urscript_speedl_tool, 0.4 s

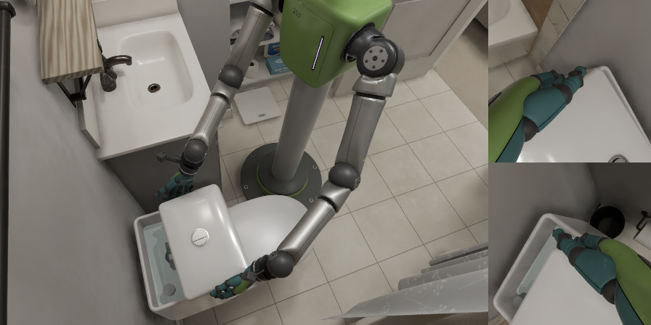R -208 989 356, -7 48 -87, -51 73 45, 17, tips 69 88 87, 30 116 117, 5 124 124, -19 116 118, -43 97 103. L -46 988 143, -76 46 46, 15 -57 81, 18, tips 69 -87 86, 30 -116 117, 5 -126 123, -19 -115 119, -42 -97 103. Camera 1364, 3 88 47, 100 -3 0

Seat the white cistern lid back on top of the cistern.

speedl(in_tool([0.021, 0.081, 0.036, -0.02, -0.02, -0.01]), a=5) # right
rq_move(247) # right
set_thumb([0.000, 0.000, 0.000]) # right
set_index([0.000, 0.000, 0.000]) # right
set_middle([0.000, 0.000, 0.000]) # right
set_ring([0.000, 0.000, 0.000]) # right
set_little([0.000, 0.005, 0.000]) # right
speedl(in_tool([-0.010, -0.049, 0.080, 0.02, 0.00, 0.01]), a=5) # left
rq_move(247) # left
set_thumb([0.000, 0.000, 0.000]) # left
set_index([0.000, -0.003, 0.002]) # left
set_middle([0.000, 0.000, 0.000]) # left
set_ring([0.000, -0.004, 0.000]) # left
set_little([-0.002, -0.003, 0.000]) # left
